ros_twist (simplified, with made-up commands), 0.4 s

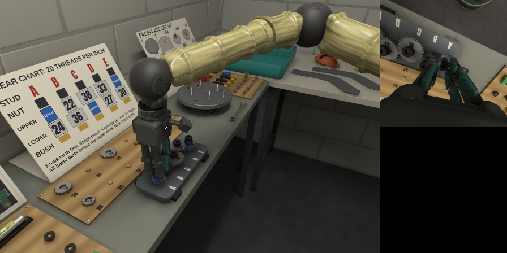R 725 48 73, 0 0 -100, -27 96 0, 19. Camera 356 402 509, 51 -67 -53, -79 -61 1

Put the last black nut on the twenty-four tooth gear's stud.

twist: {linear: {x: 0.001, y: 0.001, z: -0.001}, angular: {x: 0.01, y: -0.01, z: 0.00}}
gripper: {position: 0.035}
